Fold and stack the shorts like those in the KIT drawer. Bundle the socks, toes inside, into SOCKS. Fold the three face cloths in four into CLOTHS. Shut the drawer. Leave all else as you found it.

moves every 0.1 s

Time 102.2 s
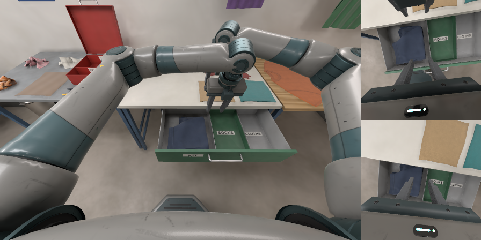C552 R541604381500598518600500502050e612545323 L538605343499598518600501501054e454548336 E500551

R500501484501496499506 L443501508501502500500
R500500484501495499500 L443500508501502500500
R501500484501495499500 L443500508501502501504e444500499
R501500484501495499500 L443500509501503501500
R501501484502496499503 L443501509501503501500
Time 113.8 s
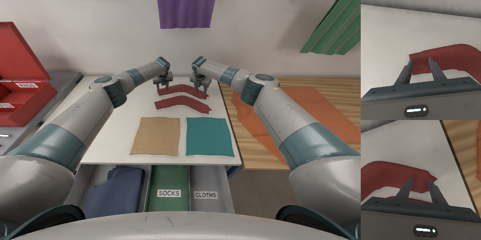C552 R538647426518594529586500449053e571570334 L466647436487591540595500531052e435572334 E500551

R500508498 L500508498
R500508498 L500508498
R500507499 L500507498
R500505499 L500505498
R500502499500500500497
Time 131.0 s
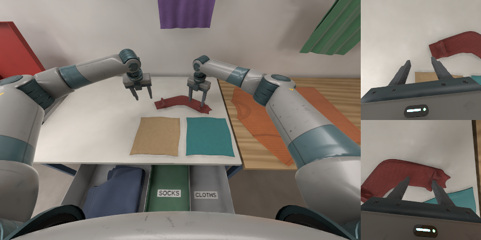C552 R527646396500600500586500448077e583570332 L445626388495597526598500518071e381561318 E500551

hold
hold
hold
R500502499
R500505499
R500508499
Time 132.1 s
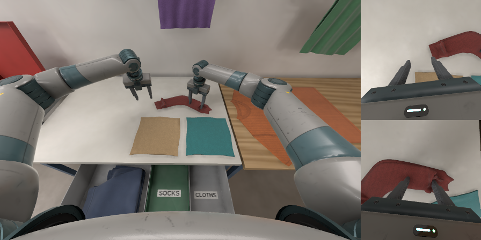C552 R527651397500600500586500448077e582572332 L445626388495597526598500518071e381561318 E500551

hold
hold
hold
hold
hold
R501502499500500500494
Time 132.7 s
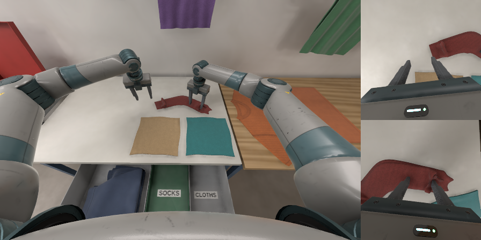C552 R527651397500600500586500449068e582573332 L445626388495597526598500518071e381561318 E500551

hold
hold
hold
R501501499500500500492
hold
hold
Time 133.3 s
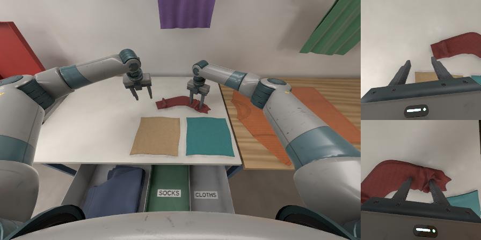C552 R527651397500600500586500449060e582573332 L445626388495597526598500518071e381561318 E500551

hold
R501502498500500500492
hold
hold
hold
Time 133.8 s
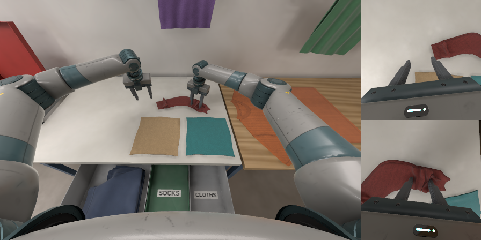C552 R527651397501600500586500449052e582573332 L445626388495597526598500518071e381561318 E500551

R501502499500500501492
hold
hold
hold
R501502498500500500493
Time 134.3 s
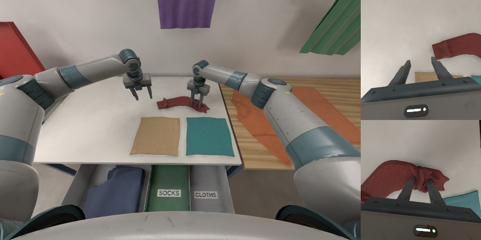C552 R527651397500600500586500449045e582573332 L445626388495597526598500518071e381561318 E500551

hold
R501502498500500500492
hold
R501502499500500500492
hold
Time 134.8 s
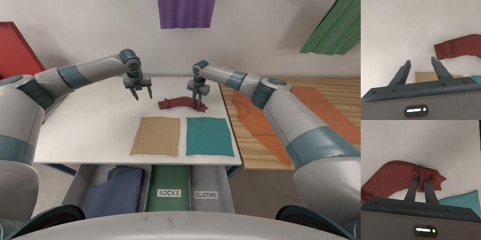C552 R527651397500600500586500449023e582573332 L445626388495597526598500518071e381561318 E500551

R500502499500500500492
hold
R500502498500500500492
hold
R501502498500500500494
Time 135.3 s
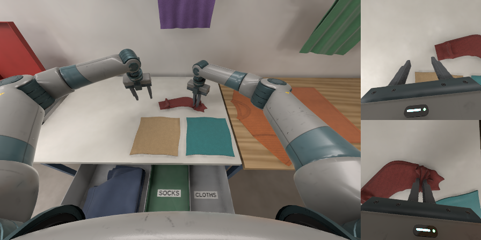C552 R527651397500600500586500449011e582573332 L445626388495597526598500518071e381561318 E500551

R501502498500500500494
R501502498500500500495
R501502498500500500495
R501502498500500500495
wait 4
R500497499
R500492499
R498487500
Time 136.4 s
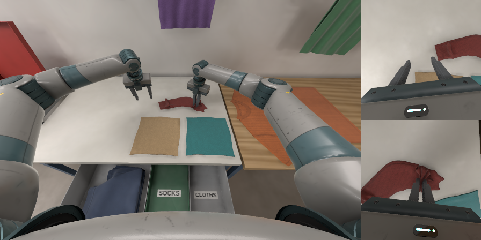C552 R527651397500600500586500449010e582572332 L445626388495597526598500518071e381561318 E500551

R497483501
R495481502
R494480502
R493480503501500502500
R491480505502500504500e499489501
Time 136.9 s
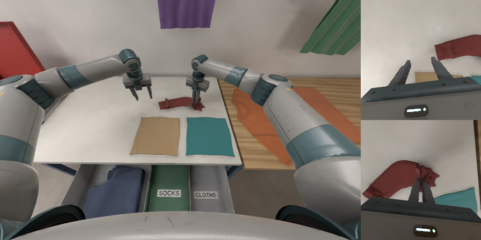C552 R525643398500600501586500449010e581569333 L445626388495597526598500518071e381561318 E500551

R489480506503500506500
R488479507504500507500
R485478508504500507500
R483477510504500507500
R481476510504500507500
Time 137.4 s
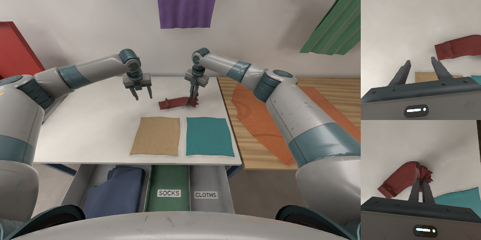C552 R519635401491599505585510449010e582565333 L445626388495597526598500518071e381561318 E500551

R481477511504500507500
R486483507504500505500
hold
hold
hold
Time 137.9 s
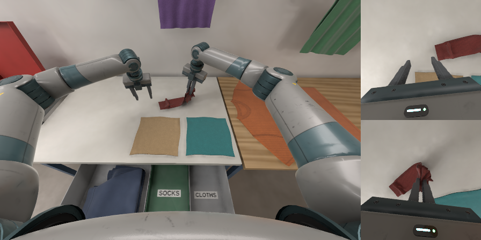C552 R514629404486599509585517449010e581564334 L445626388495597526598500518071e381561318 E500551

hold
hold
hold
hold
R502502499502500504500
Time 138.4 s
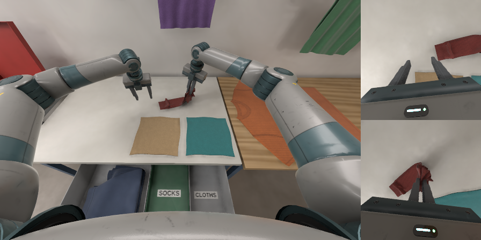C552 R514629404485598509585517449010e581564334 L445626388495597526598500518071e381561318 E500551

R503505498504500507500
R505508497505500509500
R505509496506500510500
R506509496506500511500
R506509495506500511500
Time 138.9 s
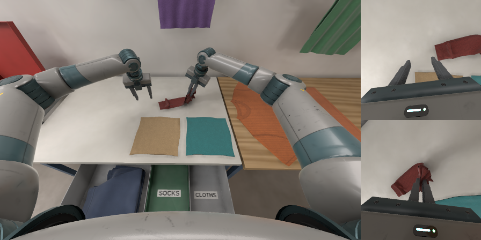C552 R516633404475596515582529451009e591569331 L445626388495597526598500518071e381561318 E500551

R506510495506500511500
R507510494506500511500
R508510494506500511500
R509511493506500510500
R510512493506500510500
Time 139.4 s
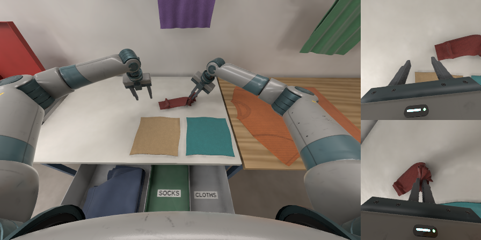C552 R519637402462590523577544454009e603577324 L445626388495597526598500518071e381561318 E500551

R511512492506500510500
R512513492506500510500e527518479
R513513491507500510500
R513512491506500510500
R513512491506500510500
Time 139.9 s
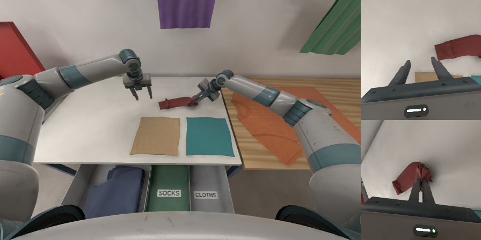C552 R523643399451582530570558458009e614584316 L445626388495597526598500518071e381561318 E500551

R512509491506500511500
R513508491506500510500
R513506491505500508500
R513505491
R513504491502500503500
